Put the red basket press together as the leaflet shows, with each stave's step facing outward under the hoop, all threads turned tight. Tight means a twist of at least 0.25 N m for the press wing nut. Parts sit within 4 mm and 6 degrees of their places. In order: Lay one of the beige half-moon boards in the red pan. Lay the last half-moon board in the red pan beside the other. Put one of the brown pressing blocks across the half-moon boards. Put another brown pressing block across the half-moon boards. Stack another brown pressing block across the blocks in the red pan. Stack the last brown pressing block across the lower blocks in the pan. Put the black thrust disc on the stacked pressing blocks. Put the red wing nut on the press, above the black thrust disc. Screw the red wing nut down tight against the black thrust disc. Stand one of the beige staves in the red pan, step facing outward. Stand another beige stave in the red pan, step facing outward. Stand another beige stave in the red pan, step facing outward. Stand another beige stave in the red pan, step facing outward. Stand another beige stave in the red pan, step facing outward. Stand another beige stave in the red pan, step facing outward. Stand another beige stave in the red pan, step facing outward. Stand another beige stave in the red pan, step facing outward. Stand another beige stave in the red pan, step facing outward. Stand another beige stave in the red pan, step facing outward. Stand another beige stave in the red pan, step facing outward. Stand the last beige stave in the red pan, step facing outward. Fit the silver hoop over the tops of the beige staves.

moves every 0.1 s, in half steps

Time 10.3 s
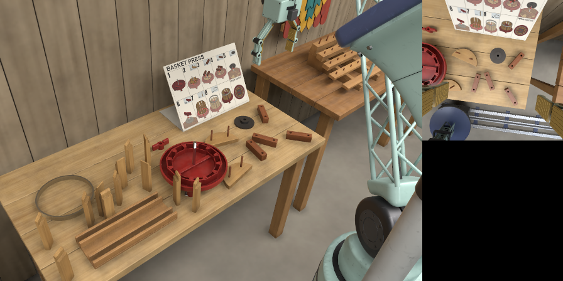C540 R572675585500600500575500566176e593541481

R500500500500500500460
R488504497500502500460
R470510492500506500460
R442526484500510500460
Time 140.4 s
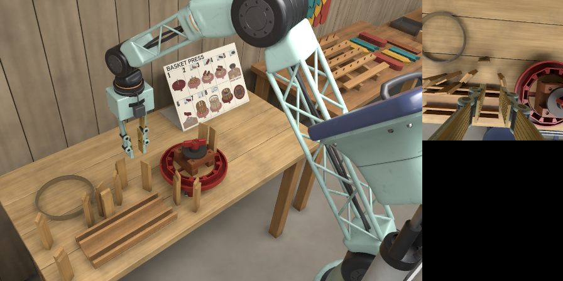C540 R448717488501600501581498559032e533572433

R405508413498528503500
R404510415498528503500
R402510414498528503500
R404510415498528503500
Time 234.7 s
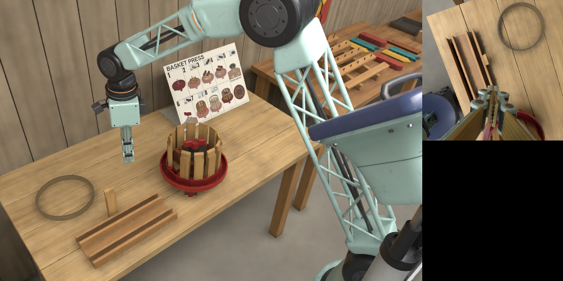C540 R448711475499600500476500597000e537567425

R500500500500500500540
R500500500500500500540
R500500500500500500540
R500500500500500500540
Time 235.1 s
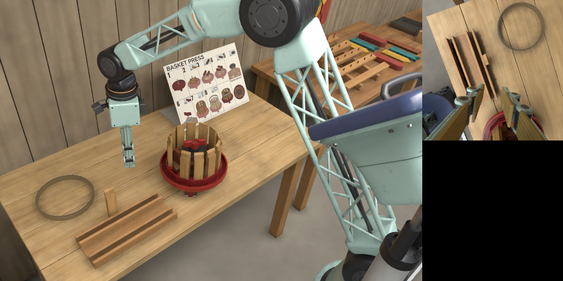C540 R448711475499600500476500597046e537567425

R500500500500500500540
R500500500500500500540
R500500500500500500535
hold
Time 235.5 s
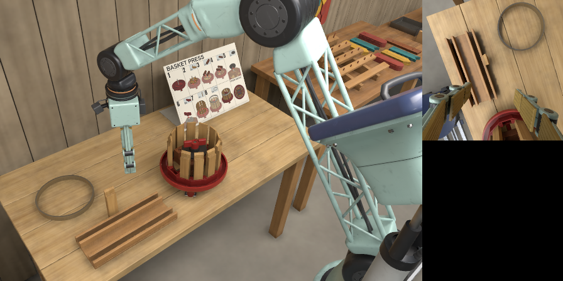C540 R448711475499600500476500597104e537567425

hold
hold
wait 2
R491508492500492500460
R476516481500482500460
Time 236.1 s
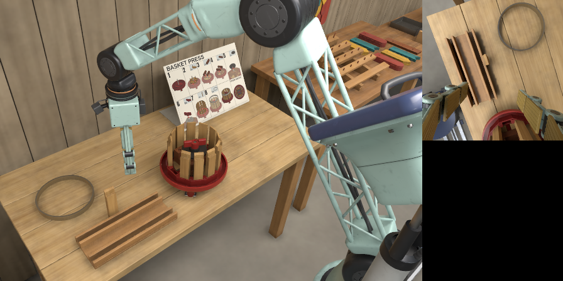C540 R447712474499600500474500597110e536567425

R457536467501468498460
R445550456501458498460
R443556455500458500460
R453552462500464500460
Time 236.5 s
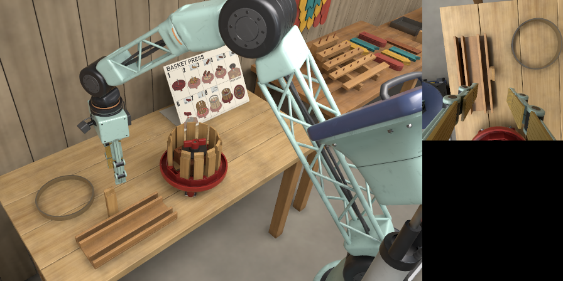C540 R437721466501600500450501587060e526573423

R466538475501474503472
R480526483501484503500
R495508492
R497502498
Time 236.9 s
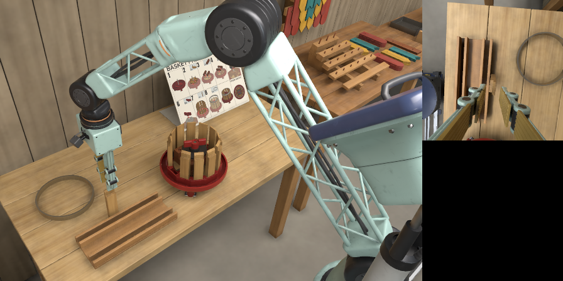C540 R432727462501600501439500579032e521576422

R499500502499500502500
hold
hold
R499518495
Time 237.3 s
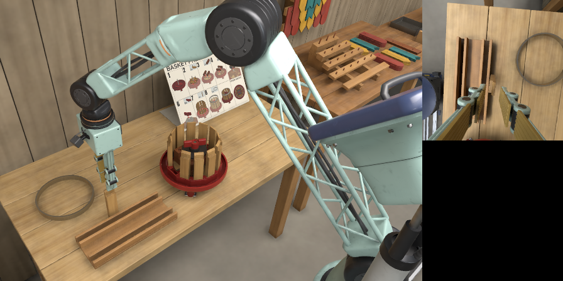C540 R432727463500600500439500579032e521576422

R496540491500502500500
R495564492
R498572496
R498562499
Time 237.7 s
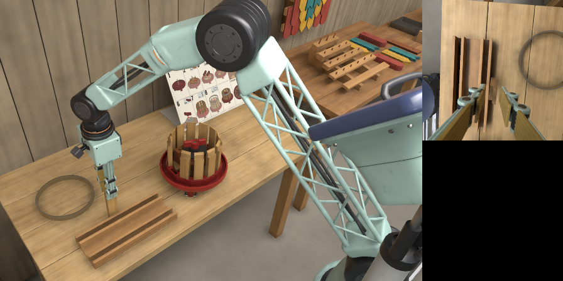C540 R431736461501600500439500580032e516581424

R500542500
R500518500
hold
hold
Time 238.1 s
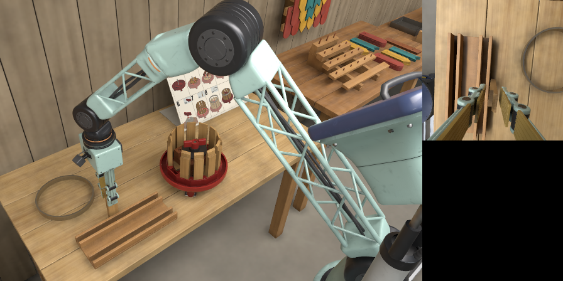C540 R431744461500600500439500580032e513583425

R500498500500500500468
hold
hold
hold
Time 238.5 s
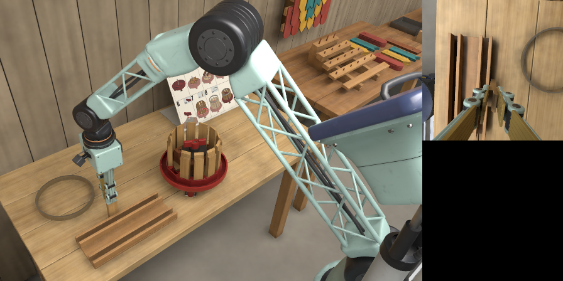C540 R431744461500600500439500580015e513583425

hold
hold
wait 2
R500484500
R500466500
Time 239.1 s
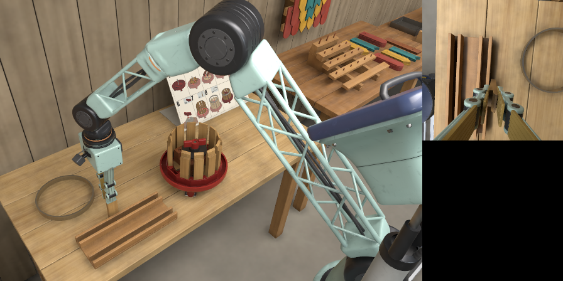C540 R431742461500600500439500580015e514583425

R501444498
R500436500
R500444500
R499466502
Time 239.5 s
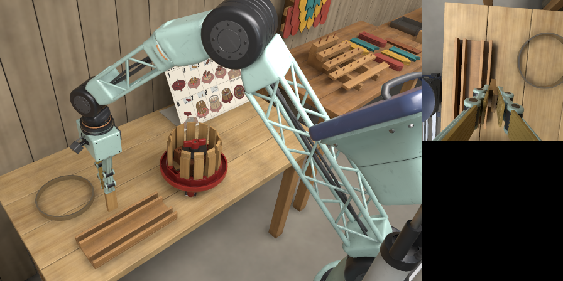C540 R431730461500600500439500580015e519578422

R500488500
R500496500
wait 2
B500497500
B500487500
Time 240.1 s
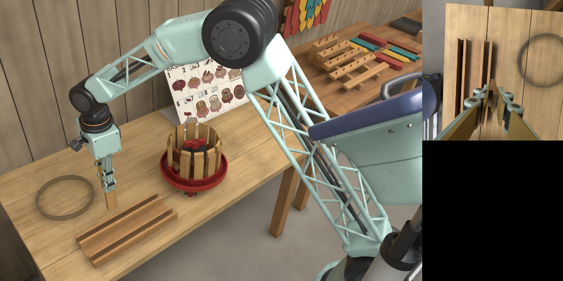C540 R431729461501600500439500580015e520577422

B500472500
R502498501499500502500 B500458500
B500448500
B500443500
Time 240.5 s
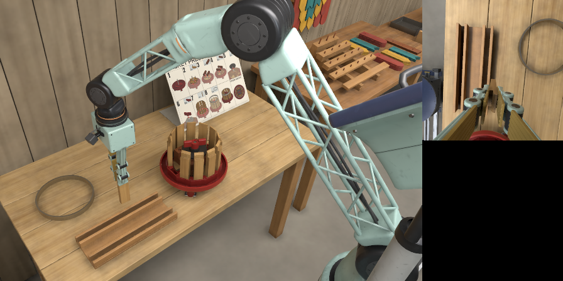C540 R443729471501600500439500580015e531577432

B500441500
B500444500
B499452500
B499463500
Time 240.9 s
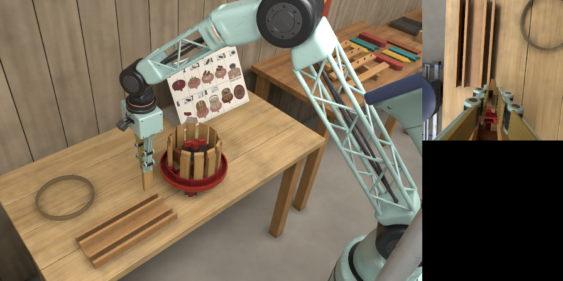C540 R460729486500600500439500580015e549577447

B500476500
hold
hold
hold
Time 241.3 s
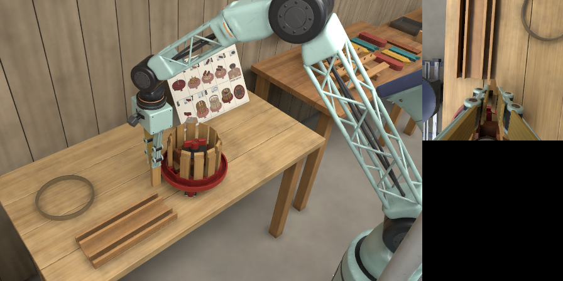C540 R465729490500600500439500580015e554577451

hold
hold
R500496500
R500482500
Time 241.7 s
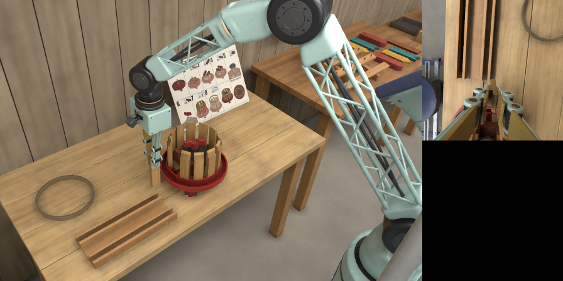C540 R465729490500600500439500580015e553577451

R500462500500498500500
R503432502500492500500
R506414506500482500500
R516412512499460497500
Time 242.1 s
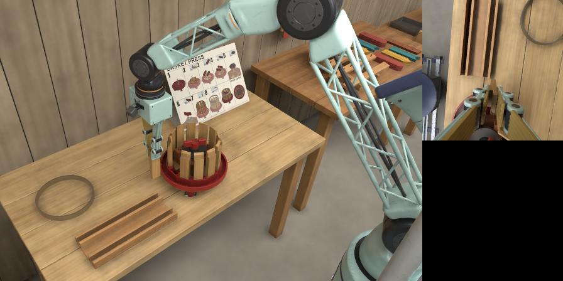C540 R465717491500600500435499576015e559572449

R524426519499438497500
R528440524499424497500
R530448525498422499500
R529452526500422500500
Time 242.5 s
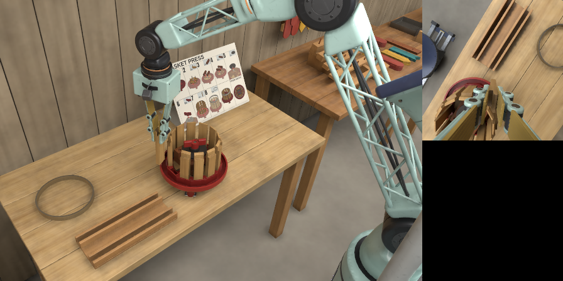C540 R471703495500600500406500535015e567567449

R530452525500422500500
R528452524501420498500
R528452524501420498500
R528454524501422498500
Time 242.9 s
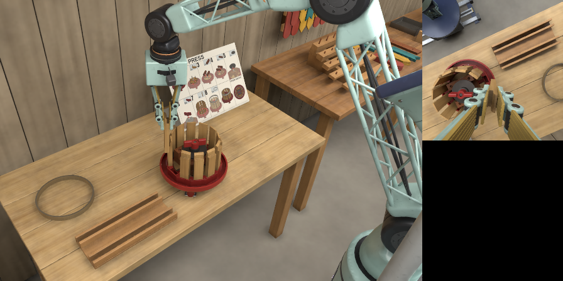C540 R477693500500600500402500479015e573563449

R527466521501430498500
R522482518499440497500
R515516514499456497500
R509548508500472500500
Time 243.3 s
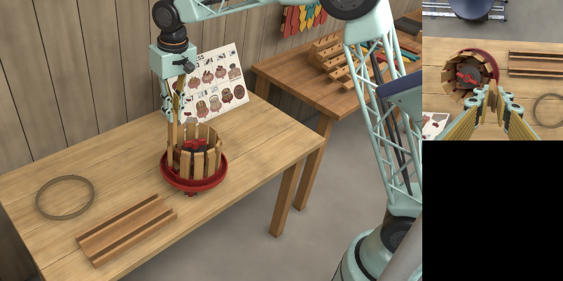C540 R481689504500600500421500439015e577562450

R504586505500486500500
R502608501
R500612500
R501598498
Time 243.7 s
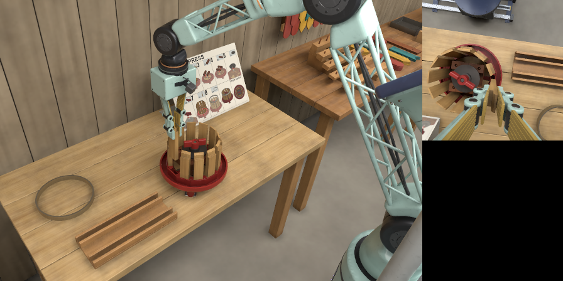C540 R482710504501600499425500434015e570567454

R500568500
R500546500
R501520498
R500506500
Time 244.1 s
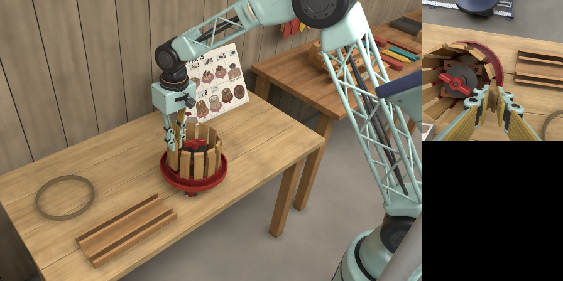C540 R482721504500600499425500434015e566570456

hold
hold
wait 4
R498500499
hold
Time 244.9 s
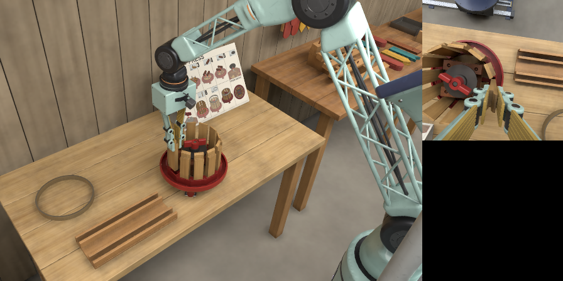C540 R482721504500600500425500434015e566570456

hold
hold
R500484500
R500470500500504500500
R500470500500518500500
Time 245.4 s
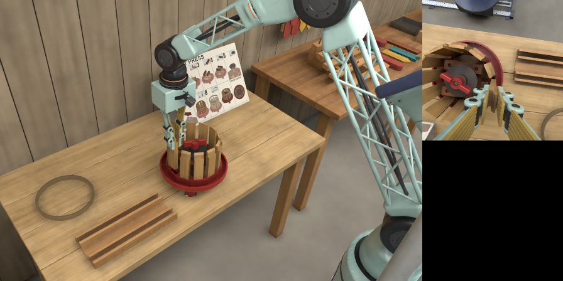C540 R482718504500600500424500435015e568569455

R500482500500534500500
R500492500500556500500
R500492500500576500500
R499496502500584500500
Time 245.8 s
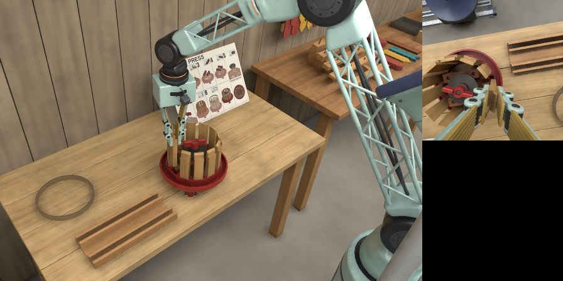C540 R482715504500600500405500468015e569568455

R500496500500584500500
R500496500500584500500
R500494500500584500500
R499494502500584500500
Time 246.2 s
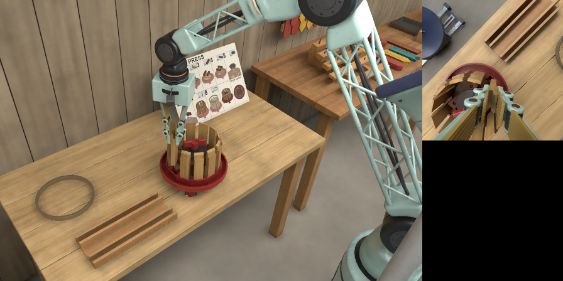C540 R482714504500600500404500528015e569568455

R499496502500584500500
R499496502500584500500
R500496500500584500500
R500494500500586500500
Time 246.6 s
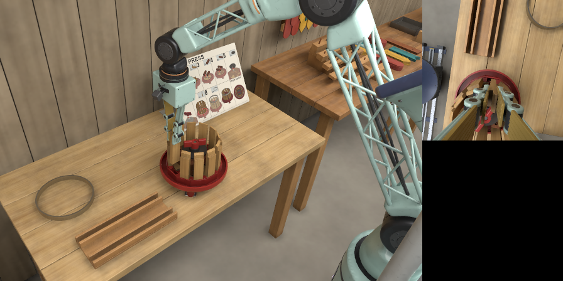C540 R482713504500600500438500578015e569567454

R499496502500586500500
R499496502498584499500
R498496499498584499500
R500496500500584500500
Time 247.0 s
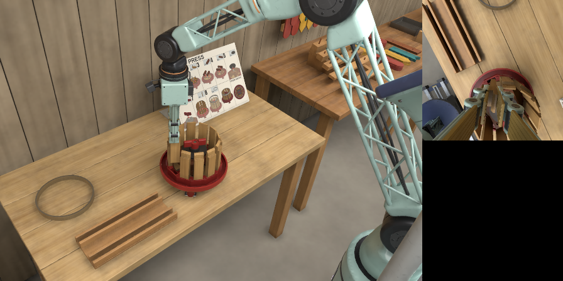C540 R481712505500600499494501600015e569567454

R500494500500586500500
R499496502500586500500
R499496502500584500500
R500496500500572500500
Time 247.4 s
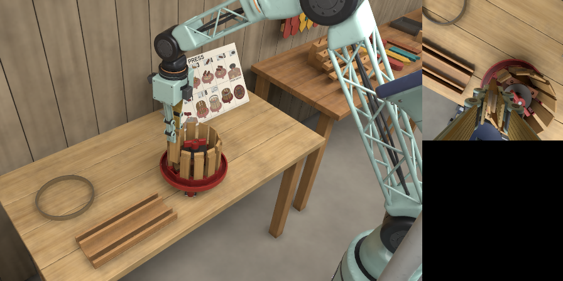C540 R481712505500600500547500588015e570567454

R500496500500556500500
R500504500500534500500
R500514500500516500500
R500512500
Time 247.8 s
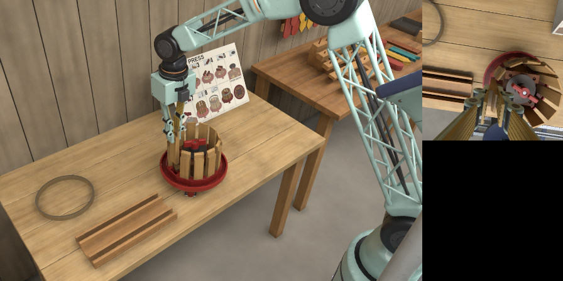C540 R481712505500600500575500566015e569567454

hold
hold
R500500500
R500502500
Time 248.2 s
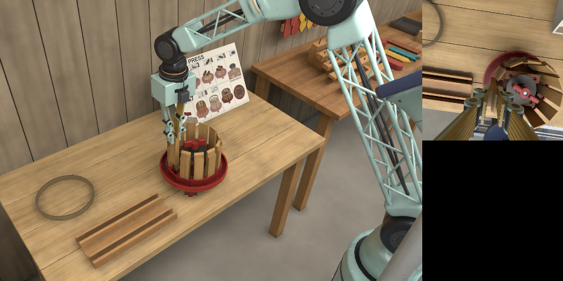C540 R481713505500600500575500566015e569567454

R500514500500502500500
R500530500
R498542499
R501544498
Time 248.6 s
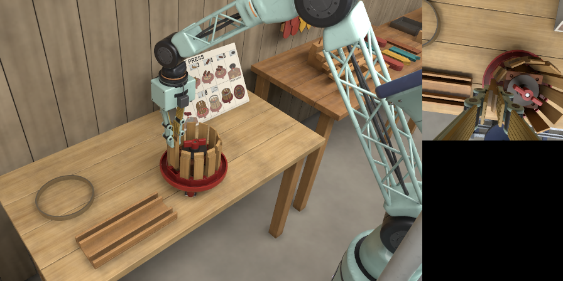C540 R481718505500600500576500565015e567569456

R501538498
R500532500500500500500
R500530500
R500532500
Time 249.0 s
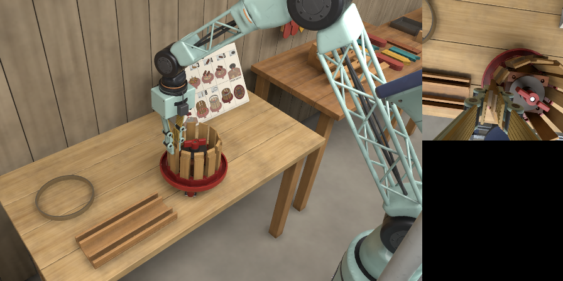C540 R481726505500600500576500565015e564572457

R500532500
R501528498
R500518500
R500506500
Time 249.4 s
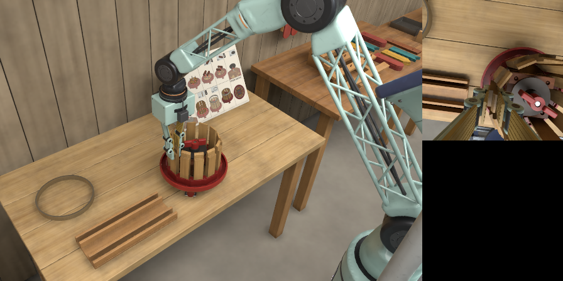C540 R481731505500600500576500565015e562574459

hold
hold
R500500500500500500517
hold
hold
